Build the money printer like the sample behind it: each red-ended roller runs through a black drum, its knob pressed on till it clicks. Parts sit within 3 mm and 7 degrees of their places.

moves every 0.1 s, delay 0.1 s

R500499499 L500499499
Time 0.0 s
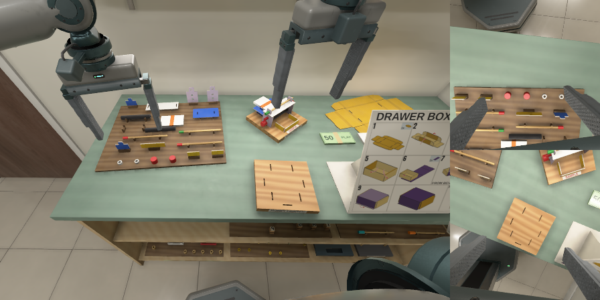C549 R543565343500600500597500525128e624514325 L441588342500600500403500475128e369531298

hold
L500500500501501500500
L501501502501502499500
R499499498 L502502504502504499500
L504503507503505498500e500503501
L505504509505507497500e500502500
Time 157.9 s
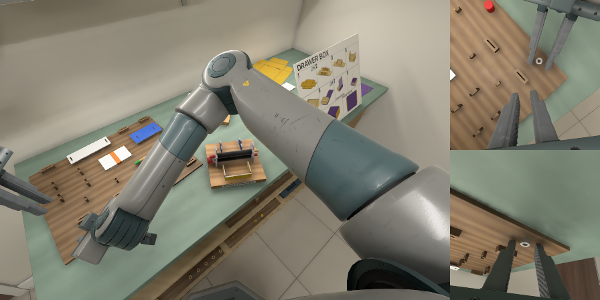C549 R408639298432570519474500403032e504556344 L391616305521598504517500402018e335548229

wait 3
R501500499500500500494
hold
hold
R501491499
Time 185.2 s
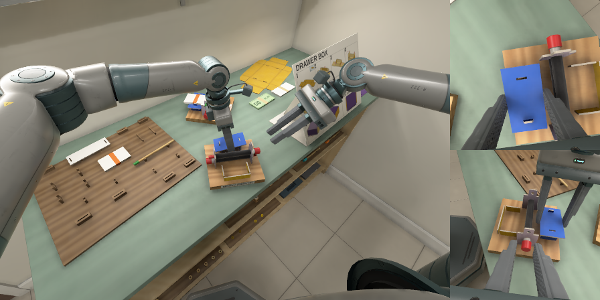C549 R535614363430571488482500598028e643557313 L503632374518598503517500401059e420554326

L500499498500500501500
L501500498500500503500
L501500499500500504500
L501500499499500505500
hold
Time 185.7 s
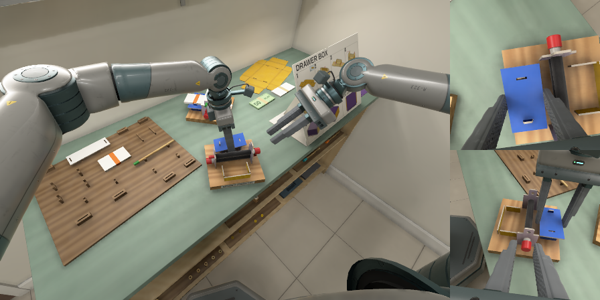C549 R535614363430571488482500598028e644557313 L504633373516599503517500401059e421553326

hold
hold
hold
L498499499501499497500
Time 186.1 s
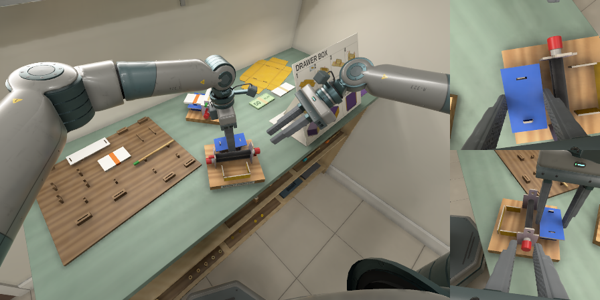C549 R535614363430571488482500598028e643557313 L504632374513599502517500401059e424553327

L498498499501499494500
hold
hold
L499499498500500500500
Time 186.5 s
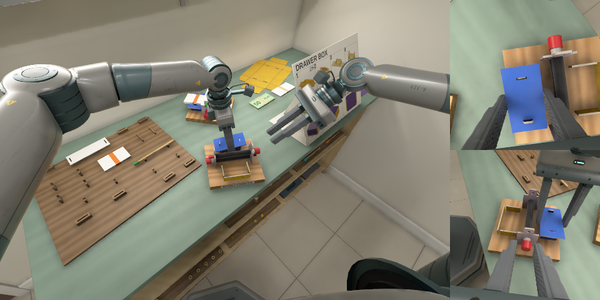C549 R535614363430571488482500598028e643557313 L504632374517598503518500402059e420554326

L500500498500500503500
L500500499500500504500
L500500499500500505500
hold
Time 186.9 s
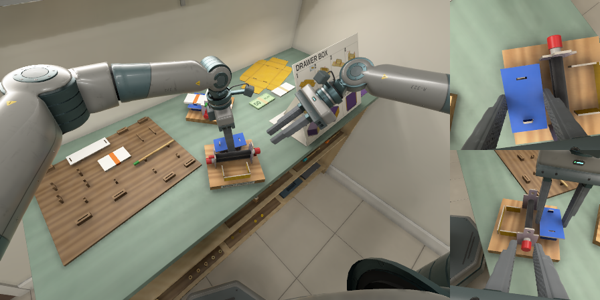C549 R535614363430571488482500598028e643557313 L504633373516599503518500402059e421553326

hold
hold
hold
hold
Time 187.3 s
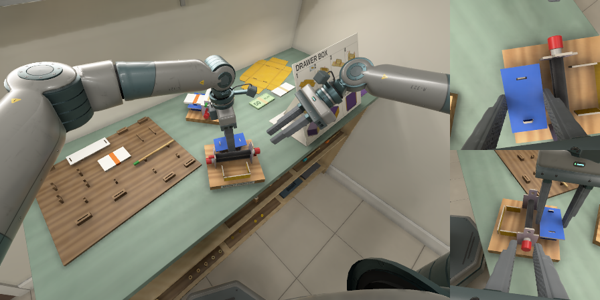C549 R535614363430571488482500598028e643557313 L504632374513599503518500402059e423553327

L499500499500500497500
L499499499500501495500
L498499499500501495500
L499499499
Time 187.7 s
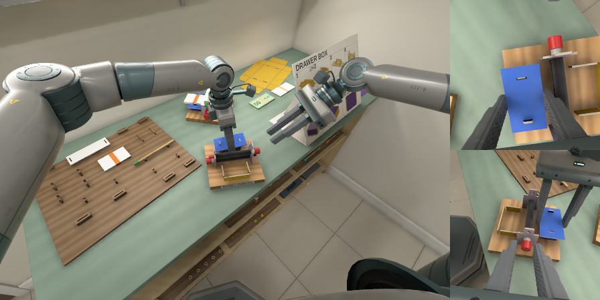C549 R535614363430571488482500598028e643557313 L504633374515599503517500402059e422553326

L500499499500500500500
L500500499500500503500
L500500499500500504500
L500500499500500505500
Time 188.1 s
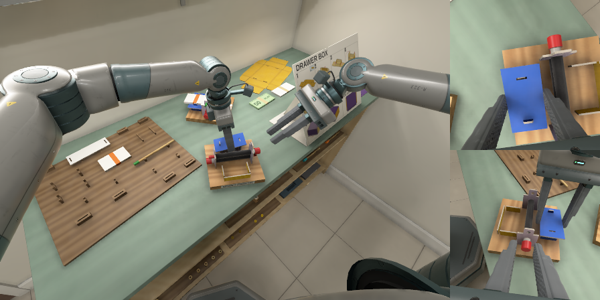C549 R535614363430571488482500598028e644557313 L504633374517599502517499401059e421554326

hold
hold
hold
hold
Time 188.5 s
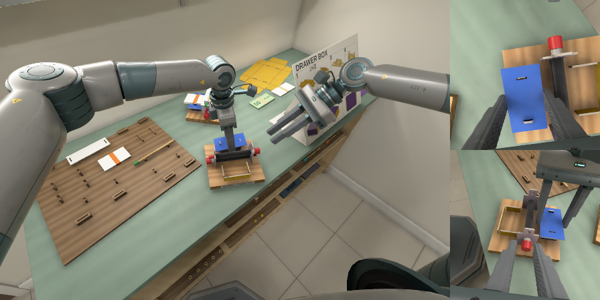C549 R535614363430571488482500598028e643557313 L504632374513599502517500401059e424553327

L499500498500500497500
L499499498500500495500
L499499498500500495500
hold
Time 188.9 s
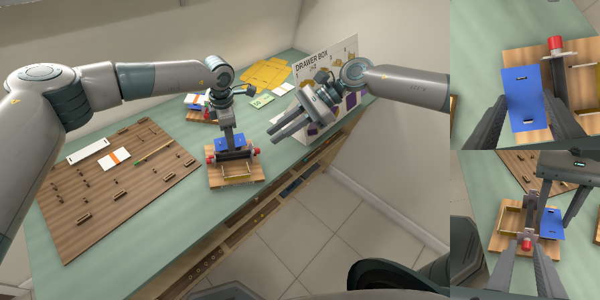C549 R535614363430571488482500598028e643557313 L504632374515599502517500401059e422553327

L500499499500500500500
L500499499500500503500
L500500499500500504500
L500500499500500505500
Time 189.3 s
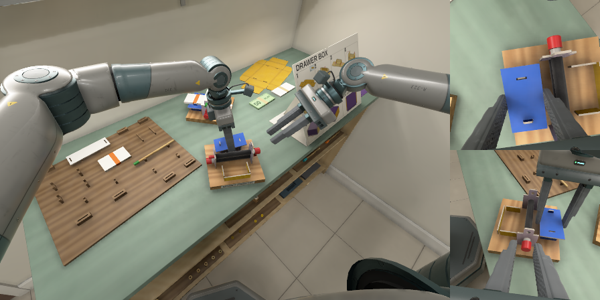C549 R535614363430571488482500598028e644557313 L504633374517599502517499401059e421554326

L500500499
hold
hold
hold
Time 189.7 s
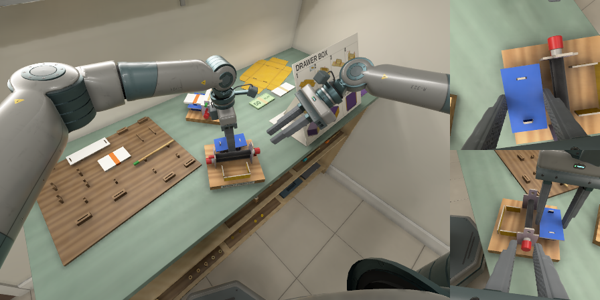C549 R535614363430571488482500598028e643557313 L504633374512599502517500401059e424553327

L499500499499500503500
L498501499499500506500
L498503498498500509500
L497505498499500511500
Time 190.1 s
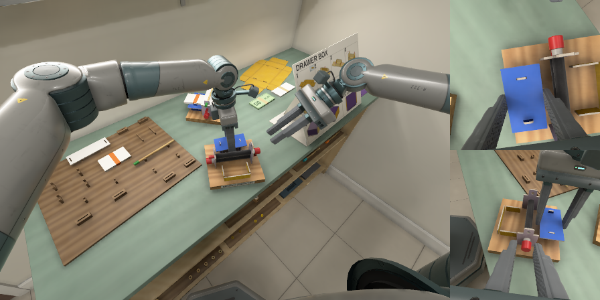C549 R535614363430571488482500598028e644557313 L504633374510599501517499401059e426553327

L498504498499500509500
hold
L499501499
hold
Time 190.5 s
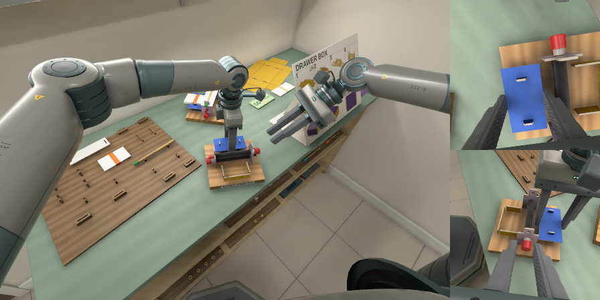C549 R535614363430571488482500598028e643557313 L504634374500600500517500401059e433551328

hold
hold
L499499499
hold
